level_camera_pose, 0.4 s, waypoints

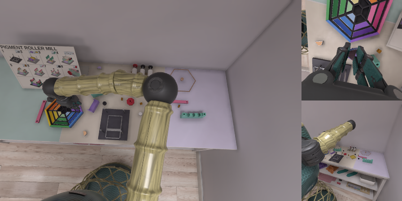R -390 859 288, -1 100 0, 10 0 99, 18. Base. Camera 1000, 5 93 35, 100 -5 0
R402715322499600500510500599018 B500500500

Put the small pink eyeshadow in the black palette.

R376724328499600500506500600008
